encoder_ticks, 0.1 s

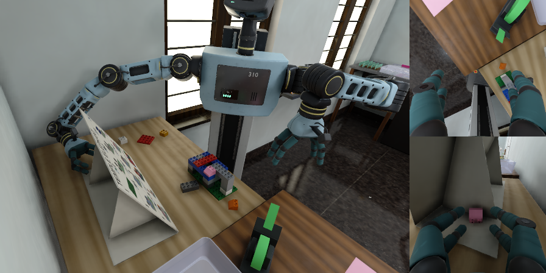R joints 25 82 -83 46 15 94 131, 332 -522 44, 49 82 -28, 86 -51 0, 42, tips 19 -29 131, 19 29 131, -19 30 131, -19 -29 131. L joints 100 45 -83 108 -78 102 -14, 432 149 252, -1 0 -100, 19 -98 0, 112, tips 19 66 131, 19 -66 131, -19 -66 131, -19 66 131. Torso joints 616. Base. Camera 976 -88 624, -85 -3 -53, -9 99 8
2334,2977,1104,2575,2218,3120,3542,42,19,-29,131,19,29,131,-19,30,131,-19,-29,131,3191,2556,1107,3279,1161,3203,1891,112,19,66,131,19,-66,131,-19,-66,131,-19,66,131,616,0,0,2048

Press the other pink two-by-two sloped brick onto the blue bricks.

2321,2934,1105,2528,2248,3163,3536,42,19,-29,131,19,30,131,-19,30,131,-19,-29,131,3191,2556,1107,3279,1161,3203,1891,112,19,66,131,19,-66,131,-19,-66,131,-19,66,131,616,0,0,2048
